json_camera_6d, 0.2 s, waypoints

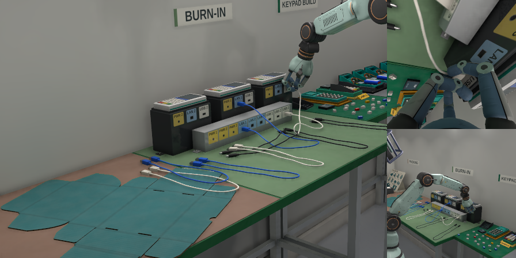R 388 -147 2042, -21 83 51, -67 -50 54, 15, tips 0 27 99, 9 -4 127, -9 -4 127. Base. Camera 1338, -6 -96 -27
{"arm": {"position": [0.388, -0.147, 2.042], "rotation": [-0.708, 0.233, -0.666, -0.674, -0.504, 0.540], "gripper": 0.015, "thumb": [0.000, 0.027, 0.099], "index": [0.009, -0.004, 0.127], "middle": [-0.009, -0.004, 0.127]}, "base": [0.000, 0.000, 0.000]}

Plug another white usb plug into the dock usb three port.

{"arm": {"position": [0.391, -0.146, 2.038], "rotation": [-0.708, 0.233, -0.666, -0.674, -0.502, 0.541], "gripper": 0.000, "thumb": [0.000, 0.026, 0.098], "index": [0.006, -0.004, 0.125], "middle": [-0.005, -0.004, 0.126]}, "base": [0.000, 0.000, 0.000]}
